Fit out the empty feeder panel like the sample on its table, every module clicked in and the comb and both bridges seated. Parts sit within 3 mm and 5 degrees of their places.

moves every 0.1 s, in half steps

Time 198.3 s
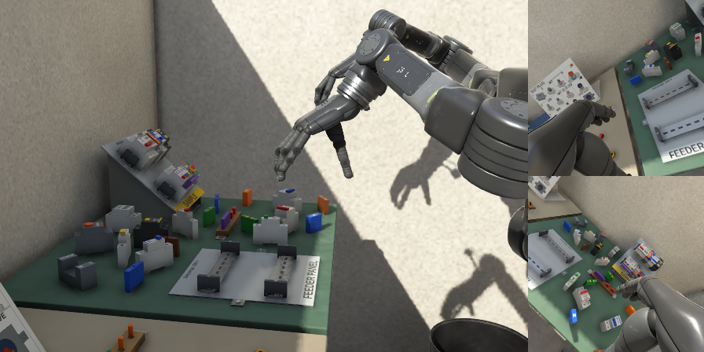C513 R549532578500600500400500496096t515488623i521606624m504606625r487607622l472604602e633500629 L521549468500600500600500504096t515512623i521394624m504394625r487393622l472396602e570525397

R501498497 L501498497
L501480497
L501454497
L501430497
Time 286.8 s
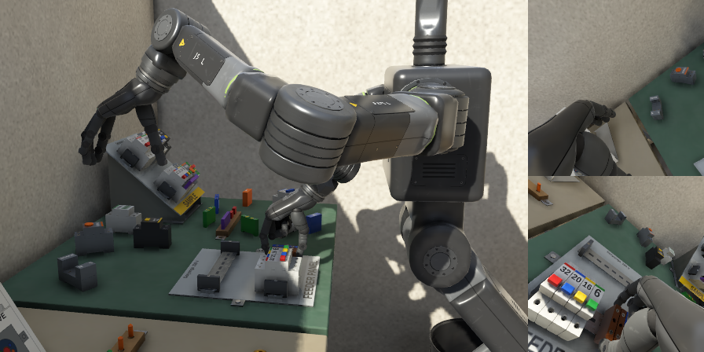C513 R510601506499600500401499516035t515511624i515578625m506545563r490543556l478541551e510552577 L442543464500600500599500484096t515512623i521394624m504394625r487393622l472396602e512522402

Rt500499500i500502500
Rt500499500i500502500
R502496504t500498500i500503500
R502476504t500496500i500505500m500499504r500498504l500500502
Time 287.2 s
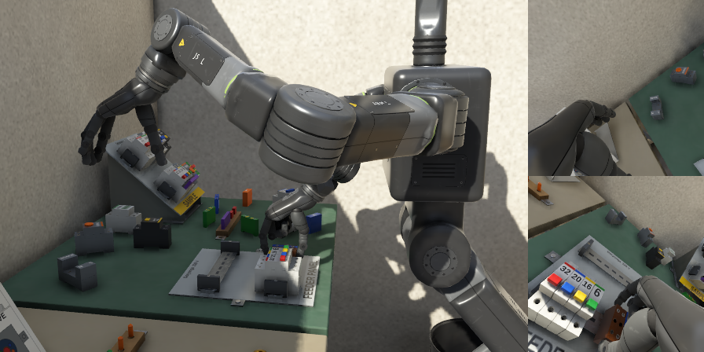C513 R510600506499600500401499516038t515510624i515581625m506545563r490543556l478541551e510552577 L442543464500600500599500484096t515512623i521394624m504394625r487393622l472396602e512522402

R505458502t500499500m500498507r500499504l500499503
R521464498m500498507r500498507l501498506e495486483
R539480494m500500506e495488474
R549492492501500497500m500500505r500500503l500500503e492480466
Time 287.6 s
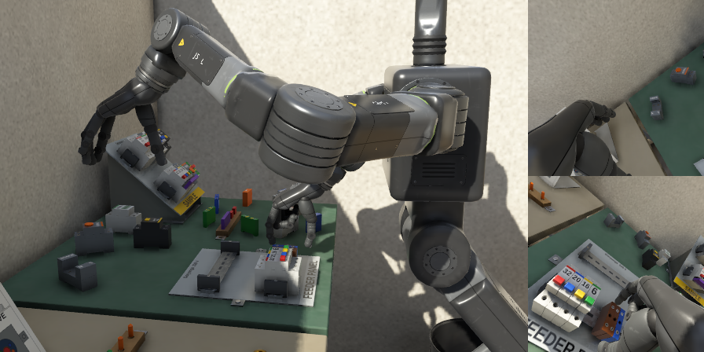C513 R515594506499600500401499516040t515509624i515584625m506543571r490541563l479539557e509549575 L442542464500600500599500484096t515512623i521394624m504394625r487393622l472396602e512522402

R545498494r500500502l500500502e490474467
R529508496m500500502r500500502l500500502e497492477
R511514500e504512494
R503518503r500500502e506522504
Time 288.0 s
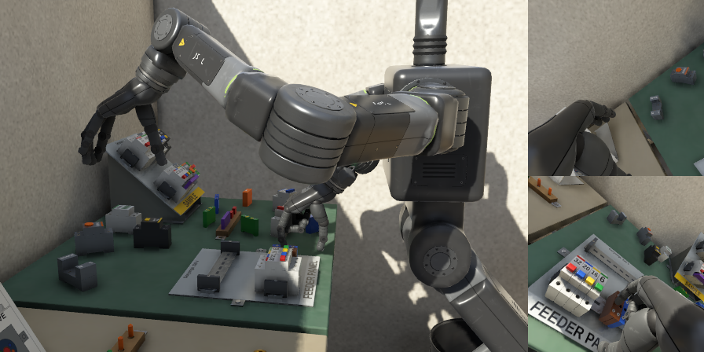C513 R520597505500600500401500516040t515509624i515584625m506543574r490541565l478539559e508547570 L442542464500600500599500484096t515512623i521394624m504394625r487393622l472396602e512522402

R502518504e506522504
R503518501e506524504
R503524503e509526505
R502530504e510530509
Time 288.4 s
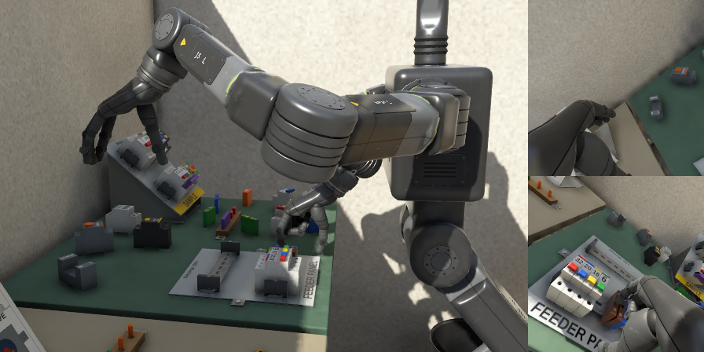C513 R519598504497600499401497516040t515509624i515585625m506543574r490541566l478539559e509551570 L442542464500600500599500484096t515512623i521394624m504394625r487393622l472396602e512522402

R501536506e511532511
R501534506i500499501
hold
Ri501499502
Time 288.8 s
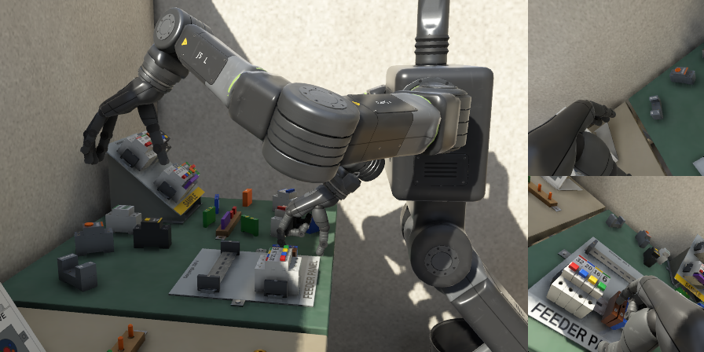C513 R519598504494600499401495516040t515509624i513585624m506543574r490541566l478539559e510553570 L443542464500600500599500484096t515512623i521394624m504394625r487393622l472396602e512522402

hold
Ri503499503
R499526509t500495500i503504502
R498516510i504505502e496492510
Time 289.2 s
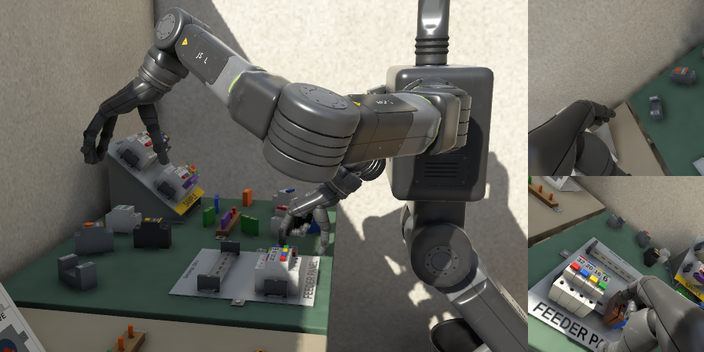C513 R520598504495600499401495516043t515507624i513587625m506543574r490541566l478539559e510553569 L443542464500600500599500484096t515512623i521394624m504394625r487393622l472396602e512522402

R496502510t500495500i505505501e491476508
R497488508t500498500i504506501e490468507
R493472514499502492500i502508500e488456514
R487454530498508494500i499501499e485442526
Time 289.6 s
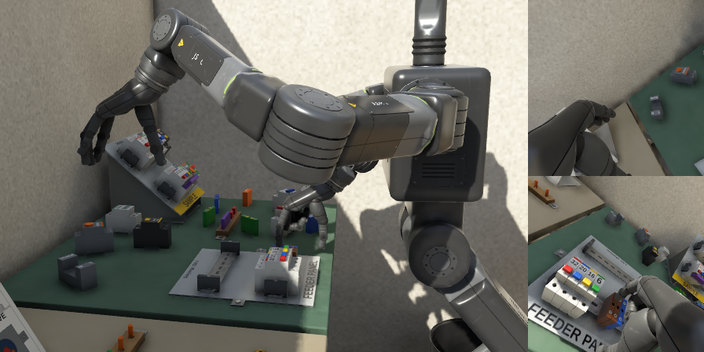C513 R518594506499600500402499517049t515504624i518592627m506543574r490541566l478539559e508546570 L441543464500600500599500484096t515512623i521394624m504394625r487393622l472396602e512522402

R475456558498520496500i497498499e487436551
R458474592499532498500e493420577
R444488615500540500500e501398595
R443492622500542500500e514392594
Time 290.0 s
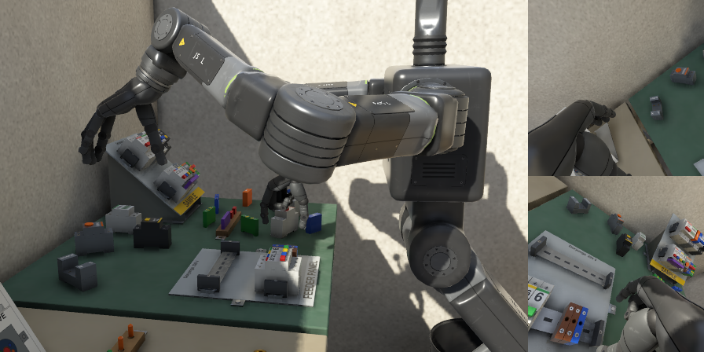C513 R509589525500600499408500540048t515504624i515590626m506543574r490541566l478539559e506529585 L442542464500600500599500484096t515512623i521394624m504394625r487393622l472396602e512522402

R441492623502544499500e525412594
R443492622502544499500e534430590
R443492622500544500500e542458593
R443492622500542500500e546478589
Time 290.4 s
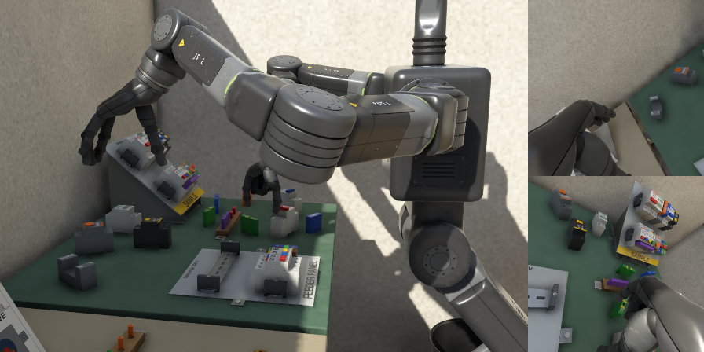C513 R497588551500600499425500567048t515504624i515590626m506543574r490541566l478539559e513514605 L442543464500600500599500484096t515512623i521394624m504394625r487393622l472396602e512522402

R441494623500542500500e550488587
R441494623500544500500
R444492619503542501500
R444494619503542501500
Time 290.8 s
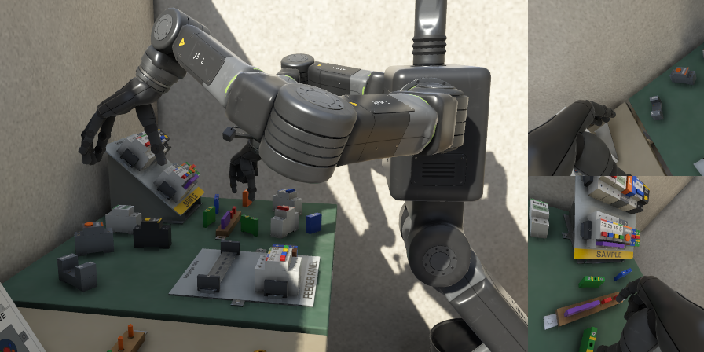C513 R484587576500600500449500586048t515504624i515590626m506543574r490541566l478539559e524513622 L442543464500600500599500484096t515512623i521394624m504394625r487393622l472396602e512522402

R442492620501542502500e538500543
R441492623500544500500e528502530
R444494619500542500500e519504520
R445496617500542500500e513510514
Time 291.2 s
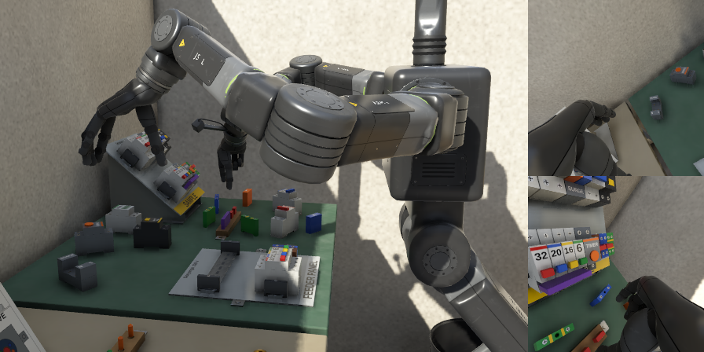C513 R472586601500600499479501598048t515504624i515590626m506543574r490541566l478539559e530514629 L442543464500600500599500484096t515512623i521394624m504394625r487393622l472396602e512522402

R452504601501536502500e502512504
R467526571503526501500e491520495
R482544540503514501500e489534494
R494554516
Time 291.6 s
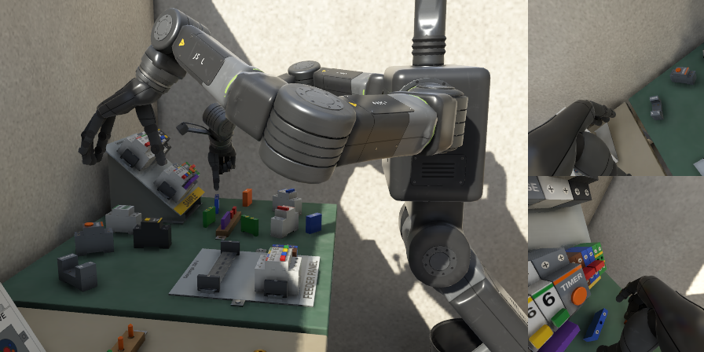C513 R465592615500600500495500600048t515504624i515590626m506543574r490541566l478539559e530518630 L442543464500600500599500484096t515512623i521394624m504394625r487393622l472396602e512522402

R501544502
R501522497
R502504499
hold
hold
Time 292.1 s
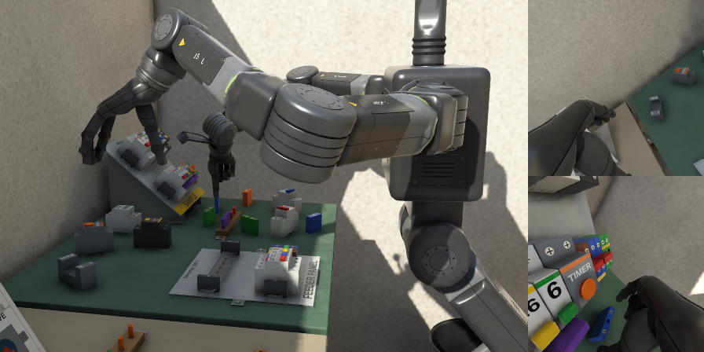C513 R465597615500600500495500600048t515504624i515590626m506543574r490541566l478539559e529522629 L442542464500600500599500484096t515512623i521394624m504394625r487393622l472396602e512522402

hold
R503508501t500503500i500499500
R503518501500502500500t500505500i500496500
R503522501
R503518501t500504500i500496500
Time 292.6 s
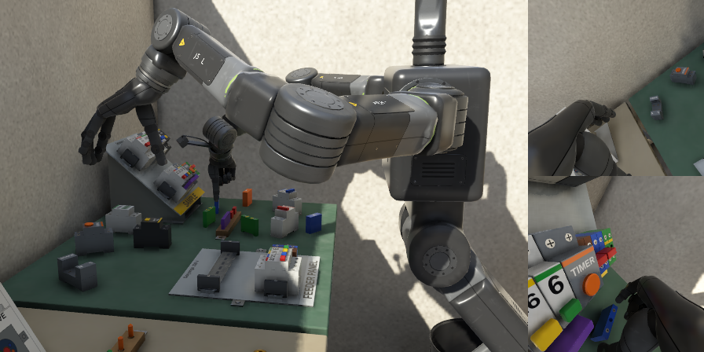C513 R465600615500600500496500600042t515508624i515587626m506543574r490541566l478539559e529523629 L442543464500600500599500484096t515512623i521394624m504394625r487393622l472396602e512522402

R503512501t500504500i500496500
R503508501t500504500i500496500
Rt500504500i500496500
Rt500503500i500496500
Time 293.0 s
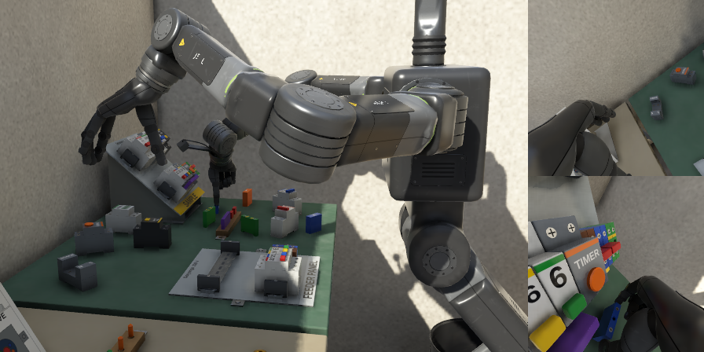C513 R465602615500600500496500600036t515512624i515582626m506543574r490541566l478539559e529525629 L442543464500600500599500484096t515512623i521394624m504394625r487393622l472396602e512522402

Rt500503500i500496500
Rt500503500i500495500
Rt500501500i500498500
R502494499t501507499i501493499m500500498r500500498l501500499
R502470499t501513498i501488498m500500497r500500497l501500497
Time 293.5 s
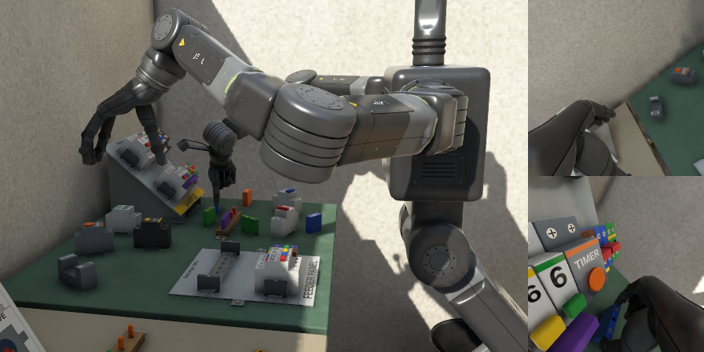C513 R465602615500600500496500600032t515514624i515579625m506543573r490541565l479539559e529525629 L442543464500600500599500484096t515512623i521394624m504394625r487393622l472396602e512522402

R502442499t501514498i501487498m500500497
R502420499t501516498i501485498m500500497r500500497l501500497e509458507
R506414493500496500500m500500497r500500497e511452506
R519426464500484500500m500500497r500500497l500500498
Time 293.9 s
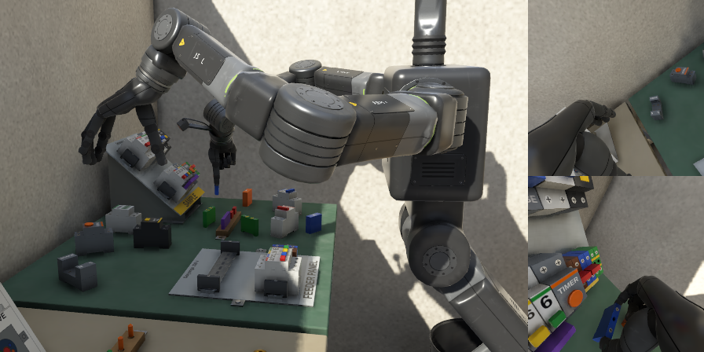C513 R466586614500600500493500600031t515515624i515579625m506543569r490540562l479539555e531517630 L442542464500600500599500484096t515512623i521394624m504394625r487393622l472396602e512522402

R534448431500474500500m500500497r500500497l500500498
R546476409499464498500
R551488394500458500500m500500497r500501497l500501498
R553496389500456500500e484486483
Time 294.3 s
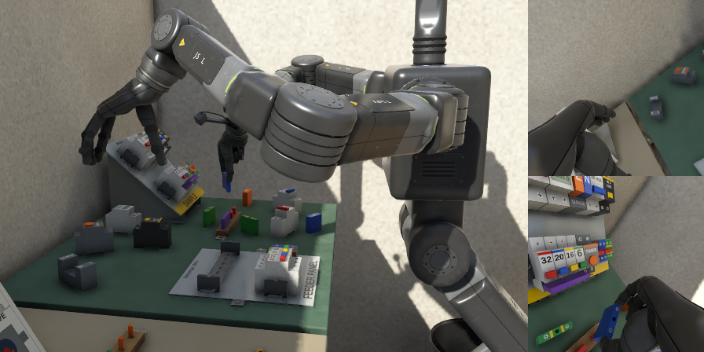C513 R475581594500600500467500594031t515515624i515579625m506543566r490541558l479540553e531513630 L442543464500600500599500484096t515512623i521394624m504394625r487393622l472396602e512522402

R554496386500456500500
R554496386499456498500m500501498r499501498l500501499
R554496388499456498500
R554496388497454499500e462492451
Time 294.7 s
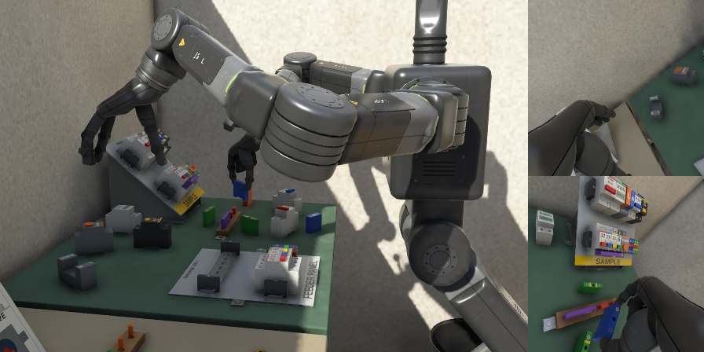C513 R486581570500600500439500579032t515515624i515579625m506544563r490542556l478541552e525512623 L442543464500600500599500484096t515512623i521394624m504394625r487393622l472396602e512521402

R554496388498454501500e459488444
R554496388500456500500e456492436
R554494388499456498500e455494426
R553496390499456498500e459496419
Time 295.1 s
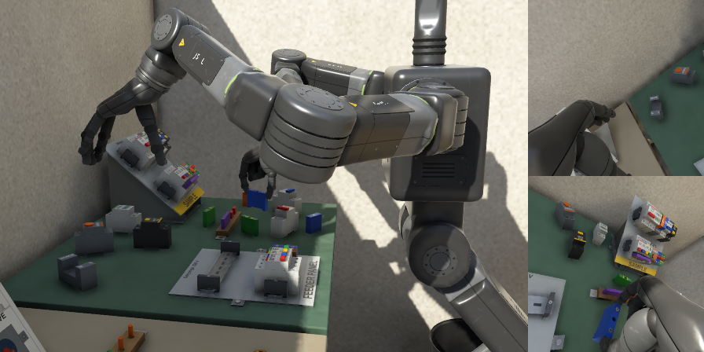C513 R497580546500600500417500555032t515515624i515579625m506544563r490542556l478541551e516510609 L442543464500600500599500484096t515512623i521394624m504394625r487393622l472396602e512522402

R553496390498456501500e462496416
R554496388498454501500e466500406
R554498392497456499500e473500405
R545510411499464498500e480510417
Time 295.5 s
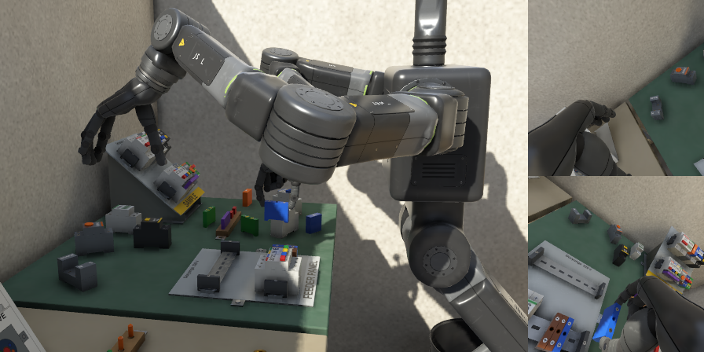C513 R508580523500600500403500526032t515515624i515579625m506544563r490542556l478541551e509509590 L442543464500600500599500484096t515512623i521394624m504394625r487393622l472396602e512522402

R534524436500474500500e484518437
R519536464498484501500
R510544487
R504532498
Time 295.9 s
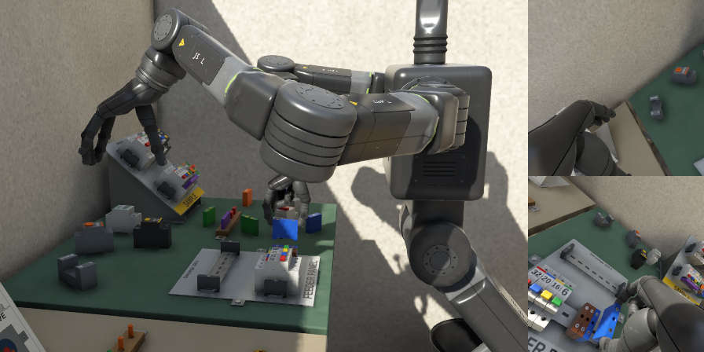C513 R511588516500600500401500516032t515515624i515579625m506544563r490542556l478541551e506514580 L442543464500600500599500484096t515512623i521394624m504394625r487393622l472396602e512521402

R503510501500500500500t500515498m500501499r500501499l500501499
hold
hold
hold
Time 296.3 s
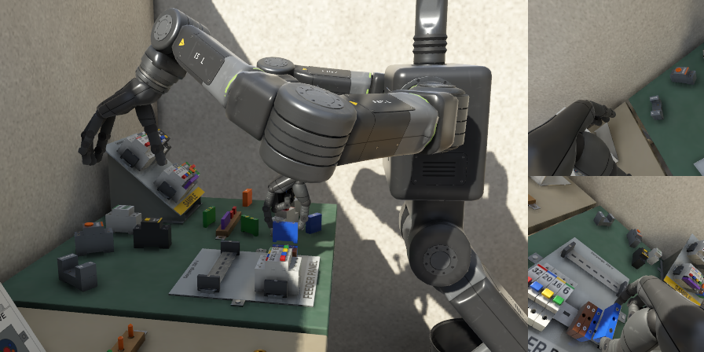C513 R511589515500600500401500516032t514515624i515579625m506545562r490543556l478542551e506515580 L442543464500600500599500484096t515512623i521394624m504394625r487393622l472396602e512521402

R502502506
R504506509498498501500
R505518507
R503532503
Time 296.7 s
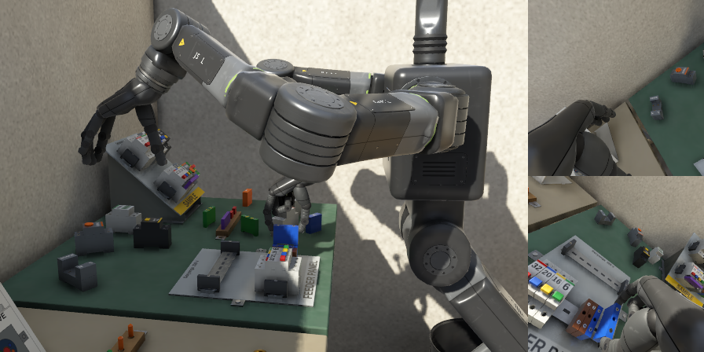C513 R512592516500600499401500515032t514515624i515579625m506545562r490543556l478542551e506517580 L442543464500600500599500484096t515512623i521394624m504394625r487393622l472396602e512521402

R503538501
R503538501501500502500
R502530499
R501520497e498526494
